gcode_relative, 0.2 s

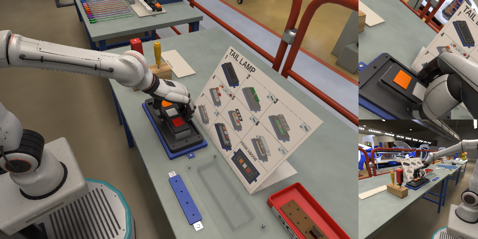R 565 -130 906, 0 -1 -100, 99 -13 0, 53, tips 21 29 177, 30 103 178, 5 103 178, -18 102 172, -39 101 155. Base. Camera 230 -675 1533, 39 58 -72, 83 -56 0

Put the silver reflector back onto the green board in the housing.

G91 G1 X-0.1 Y0.4 Z-0.2 A0.0 B0.0 C0.0 S57.4
M100 (thumb) 0.4 -22.8 4.1
M100 (index) -0.1 13.8 2.0
M100 (middle) -0.2 8.4 1.3
M100 (ring) -0.2 5.2 0.0
M100 (little) 0.0 3.1 0.0
